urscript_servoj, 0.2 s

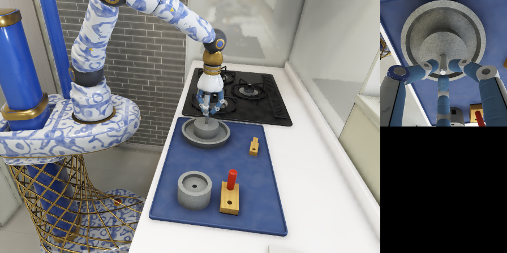R joints -124 -31 -125 107 -31 58 68, 478 -102 969, 0 -1 -100, 57 -82 1, 18, tips 0 -17 147, 15 8 146, -15 8 146. Torso joints 528. Base. Camera 259 -889 1429, 16 82 -55, 99 -16 5
servoj([-2.1574, -0.5417, -2.1730, 1.8732, -0.5383, 1.0122, 1.1787])
rq_move(222)
set_thumb([0.000, -0.017, 0.147])
set_index([0.015, 0.008, 0.146])
set_middle([-0.015, 0.008, 0.146])
set_torso([0.528])
set_base([0.000, 0.000, 0.0000])

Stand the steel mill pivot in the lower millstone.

servoj([-2.1446, -0.5272, -2.1563, 1.8588, -0.5207, 1.0380, 1.1656])
rq_move(226)
set_thumb([0.000, -0.014, 0.147])
set_index([0.013, 0.008, 0.146])
set_middle([-0.013, 0.007, 0.146])
set_base([0.000, 0.000, -0.0001])
